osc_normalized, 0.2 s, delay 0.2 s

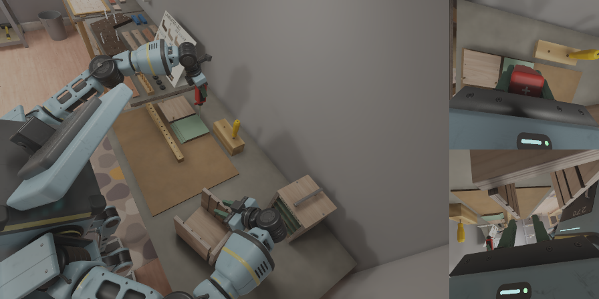R 538 -298 200, -26 73 -64, -94 -33 0, 34. L 737 214 249, 33 -1 -94, -1 -100 1, 42. Base. Camera 311 -527 944, 39 47 -79, 85 -52 11

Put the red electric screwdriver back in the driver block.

[0.000, 0.000, 0.000, 0.000, 0.000, 0.000, 0.38, 0.000, 0.000, 0.000, 0.000, 0.000, 0.000, 0.42, 0.108, -0.135, 0.001]
